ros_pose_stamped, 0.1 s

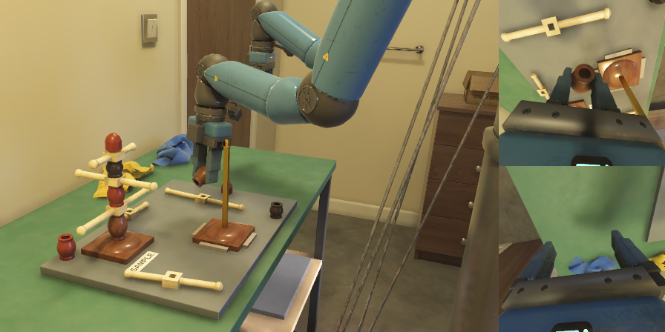R 498 -440 230, 0 0 -100, 0 100 0, 94. L 478 -11 120, 5 8 -100, -89 46 0, 35. Base. Camera 66 898 480, 31 -90 -32, -94 -34 4
right_pose: {position: {x: 0.4977, y: -0.4405, z: 0.2296}, orientation: {x: 0.000, y: -1.000, z: 0.000, w: 0.000}}
right_gripper: {position: 0.0940}
left_pose: {position: {x: 0.4785, y: -0.0108, z: 0.1196}, orientation: {x: -0.519, y: 0.854, z: 0.023, w: 0.041}}
left_gripper: {position: 0.0351}
base: {forward: 0.0000, left: 0.0000, turn_left: 0.000}

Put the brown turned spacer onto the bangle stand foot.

right_pose: {position: {x: 0.4976, y: -0.4405, z: 0.2296}, orientation: {x: 0.000, y: -1.000, z: 0.000, w: 0.000}}
left_pose: {position: {x: 0.4736, y: -0.0065, z: 0.1426}, orientation: {x: -0.545, y: 0.838, z: -0.015, w: -0.020}}
left_gripper: {position: 0.0000}
base: {forward: 0.0000, left: -0.0001, turn_left: 0.000}
